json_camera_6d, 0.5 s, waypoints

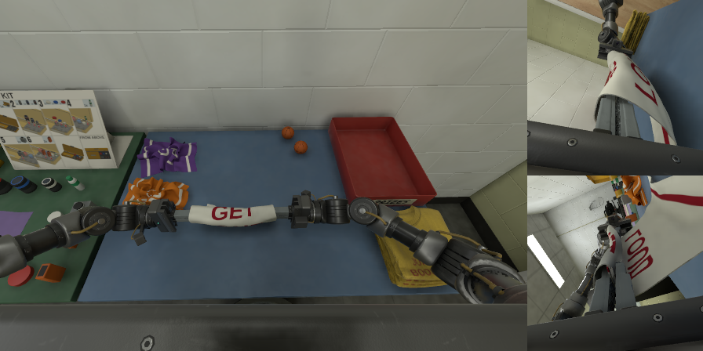R 12 113 645, -100 2 -2, 0 69 73, 4. L -198 119 640, 100 -2 2, 0 69 73, 3. Base. Head 0 54. Camera 1509, 0 -58 -81
{"right": {"position": [0.012, 0.113, 0.645], "rotation": [-0.028, -0.726, 0.687, 0.002, 0.687, 0.726], "gripper": 0.004}, "left": {"position": [-0.198, 0.119, 0.640], "rotation": [0.029, 0.728, -0.685, 0.004, 0.686, 0.728], "gripper": 0.003}, "base": [0.000, 0.000, 0.000], "head": [-0.001, 0.949]}

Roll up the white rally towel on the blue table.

{"right": {"position": [0.014, 0.156, 0.652], "rotation": [0.071, -0.154, 0.985, 0.115, 0.983, 0.145], "gripper": 0.000}, "left": {"position": [-0.198, 0.161, 0.648], "rotation": [0.116, 0.148, -0.982, -0.077, 0.987, 0.140], "gripper": 0.000}, "base": [0.000, 0.000, 0.000], "head": [-0.002, 0.949]}
